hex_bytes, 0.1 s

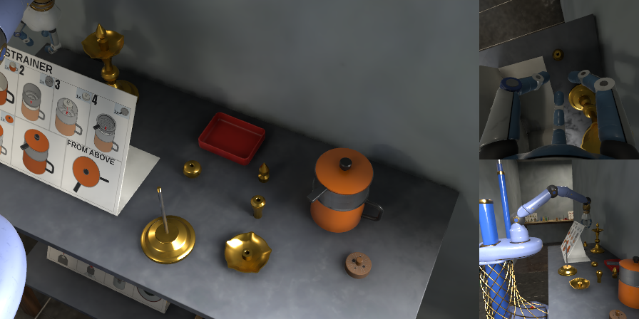R -489 1094 1203, -26 95 19, 93 19 33, 35, tips 0 -26 146, 22 13 146, -22 13 146. Base. Camera 1296, 0 79 61, 100 1 0

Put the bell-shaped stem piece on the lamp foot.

82A7D89467DE7DC7D5C01800800800800800800800800800800800800
